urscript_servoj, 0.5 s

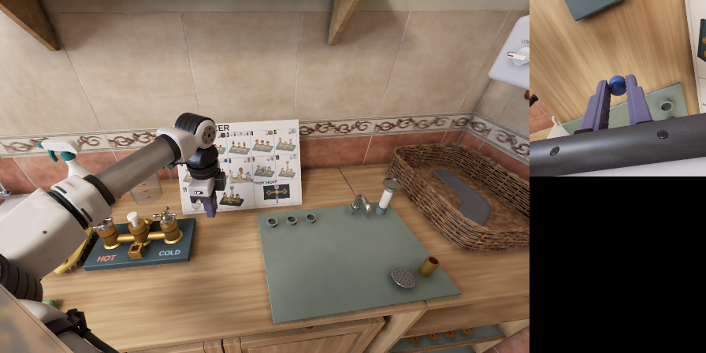R joints -102 103 83 104 76 93 62, 563 364 1038, 1 0 -100, 91 42 0, 20. Torso joints 668. Base. Head 28 37. Camera 247 41 1473, 70 37 -61, 47 -88 0
servoj([-1.7812, 1.7981, 1.4565, 1.8135, 1.3199, 1.6187, 1.0804])
rq_move(209)
set_torso([0.668])
set_base([0.000, 0.000, 0.0000])
set_head([0.4867, 0.6512])

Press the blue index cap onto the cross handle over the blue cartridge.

servoj([-1.8374, 1.7835, 1.4742, 1.5469, 1.3619, 1.6667, 1.4021])
rq_move(255)
set_base([0.000, 0.000, -0.0001])
